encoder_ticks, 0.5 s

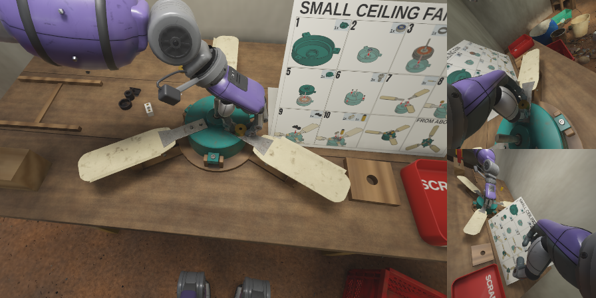R joints 96 104 -45 106 123 -80 -33, 364 -416 323, 0 -1 -100, 74 67 0, 16, tips 17 25 106, 17 69 108, 6 44 74, -10 40 66. L joints 118 38 -106 113 97 -40 -22, 418 -4 94, 0 0 -100, -1 100 0, 21, tips 15 -29 124, 24 -64 125, 6 -65 125, -10 -42 56. Torso joints 408. Base. Head 6 61. Camera 159 6 469, 48 5 -88, 10 -100 0
3142,3226,1537,3259,3442,1137,1670,16,17,25,106,17,69,108,6,44,74,-10,40,66,3395,2480,845,3330,3156,1592,1801,21,15,-29,124,24,-64,125,6,-65,125,-10,-42,56,408,0,0,2048,2111,2746

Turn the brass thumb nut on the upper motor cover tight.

3142,3227,1535,3259,3442,1139,1668,16,17,25,106,17,69,108,6,43,74,-10,40,66,3264,2497,969,3494,2611,1377,2596,28,15,-26,124,24,-67,125,6,-68,125,-10,-43,56,408,0,0,2048,2112,2745
